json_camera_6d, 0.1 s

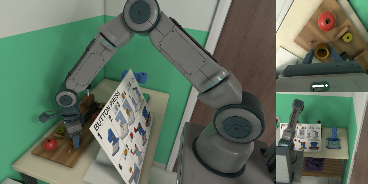R -263 194 694, -10 84 53, -53 -50 68, 57. Base. Camera 594, 11 -84 -52
{"arm": {"position": [-0.263, 0.194, 0.694], "rotation": [-0.841, 0.214, -0.496, -0.531, -0.499, 0.685], "gripper": 0.057}, "base": [0.000, 0.000, 0.000]}

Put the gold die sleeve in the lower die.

{"arm": {"position": [-0.263, 0.194, 0.694], "rotation": [-0.841, 0.215, -0.496, -0.531, -0.499, 0.685], "gripper": 0.017}, "base": [0.000, 0.000, 0.000]}
